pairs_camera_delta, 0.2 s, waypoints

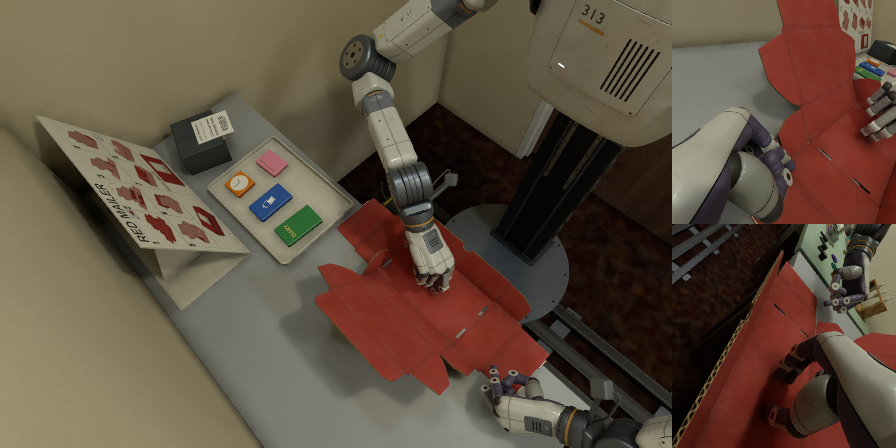R 191 107 933, -8 59 81, 57 69 -44, 29, tips 14 24 124, 23 66 125, 6 70 125, -10 40 66, -21 39 60. L 293 271 813, -11 -36 93, 97 -25 2, 0, tips 21 -44 81, 17 -48 125, 6 -43 75, -10 -40 67, -22 -39 60. Base. Camera 1725, -8 -47 -88

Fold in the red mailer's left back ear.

R: position x=-1 y=+5 z=+12 rotation rx=+0.7 ry=+0.0 rz=+0.0 grip=+3 thumb thumb_x=+1 thumb_y=+1 thumb_z=+0 index index_x=+1 index_y=+8 index_z=+2 middle middle_x=+0 middle_y=+0 middle_z=+0 ring ring_x=+0 ring_y=+0 ring_z=+0 little little_x=+0 little_y=+0 little_z=+0 | L: position x=-2 y=+3 z=+1 rotation rx=+0.1 ry=+0.1 rz=+0.0 thumb thumb_x=+0 thumb_y=+0 thumb_z=+0 index index_x=+0 index_y=+0 index_z=+0 middle middle_x=+0 middle_y=+0 middle_z=+0 ring ring_x=+0 ring_y=+0 ring_z=+0 little little_x=+0 little_y=+0 little_z=+0 | base forward=+0 left=+0 turn_left=+0.0
